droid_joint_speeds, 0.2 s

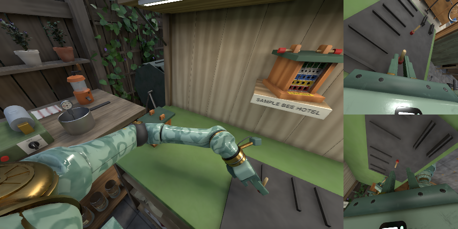R joints 123 78 -107 89 -93 110 -154, 455 -418 1043, 0 48 -88, -76 -57 -31, 30. L joints 73 22 -76 98 -109 55 -13, 468 -98 931, 0 -79 -61, -89 -28 36, 14. Torso joints 288. Base. Head 34 34. Camera 160 49 1341, 68 46 -57, 56 -83 0

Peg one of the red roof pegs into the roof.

[0.00, 0.00, 0.00, 0.00, 0.00, 0.00, 0.00, 0.72, 0.02, 0.47, 0.22, 0.24, 0.16, 0.37, 0.99, 1.00, 0.000, 0.000, 0.000, 0.00, 0.00, 0.00]
